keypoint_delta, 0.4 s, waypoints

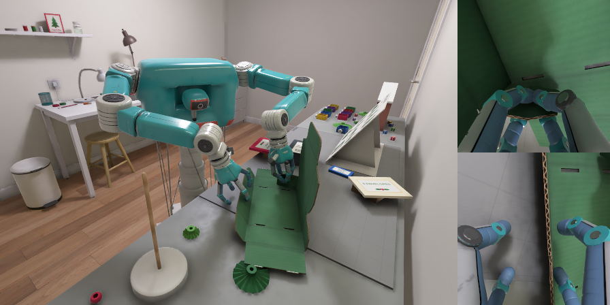R 39 425 599, 42 90 10, 50 -14 -85, 70, tips 0 -42 123, 42 0 123, 0 42 123, -42 0 123. L 204 422 679, 24 96 -12, -93 20 -30, 0, tips 0 6 122, 7 0 122, 0 -8 122, -7 0 123. Base. Camera 464, 1 43 90, 100 -2 0

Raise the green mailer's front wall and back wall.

R518498549491506496463516472t500500500i500500500m500500500r500500500 L517500505499499492491502489t500471474i461500457m500539457r539500457 B500500499
